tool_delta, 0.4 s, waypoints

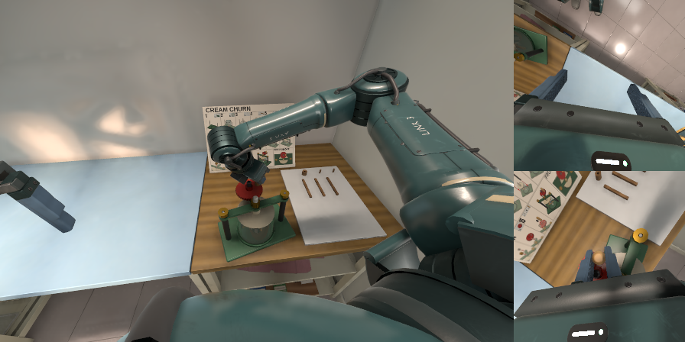R 5 364 388, 34 84 43, 78 1 -63, 20. L -323 209 108, 0 100 0, -91 0 -42, 110. Base. Camera 1410, 0 66 75, 100 0 0

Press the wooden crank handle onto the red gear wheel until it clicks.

R497500504499499500480 L500500500 B500500500
